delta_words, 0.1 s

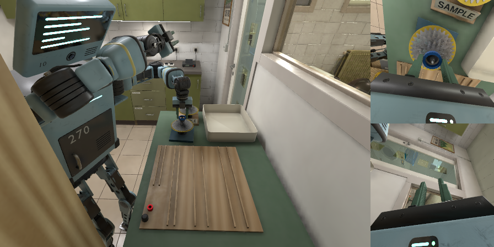R -50 109 843, 44 -2 90, -49 -84 22, 29. L -12 546 901, 0 100 0, 100 0 2, 43. Base. Camera 688, 1 55 83, 100 -1 0

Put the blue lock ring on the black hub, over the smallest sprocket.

R right 0 L down 3 near 1 close 9 B500500500
